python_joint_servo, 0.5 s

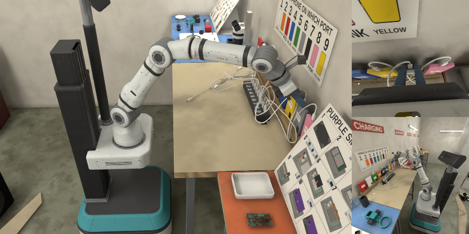R joints 28 28 61 22 53 -34, 734 -277 176, 68 -2 -73, -1 -100 2, 20. Torso joints 236. Base. Camera 280 -1175 772, 1 81 -59, 100 -2 -1
arm.servo_j([0.480, 0.483, 1.065, 0.376, 0.928, -0.602])
arm.gripper.move(0.020)
torso.move(0.236)
base.move(0.000, 0.000, 0.000)

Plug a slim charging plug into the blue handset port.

arm.servo_j([0.505, 0.367, 1.139, 0.370, 0.988, -0.613])
